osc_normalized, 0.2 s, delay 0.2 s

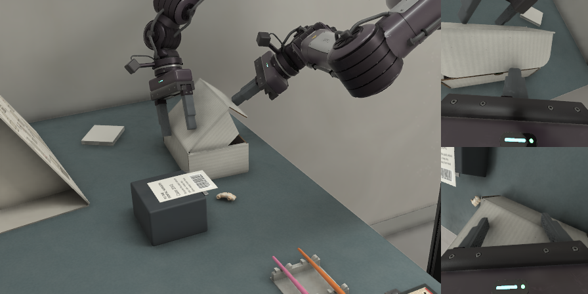R 604 -48 92, -9 48 -87, 54 -71 -45, 90. L 460 -106 126, 75 -21 -63, -7 -97 24, 0. Base. Camera 634 1097 614, -10 -89 -45, -99 12 -3

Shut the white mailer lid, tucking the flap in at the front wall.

[0.000, 0.000, 0.000, 0.000, 0.000, 0.000, -0.64, 0.058, 0.006, -0.008, -0.042, 0.215, -0.001, 1.00, 0.000, 0.000, 0.000]
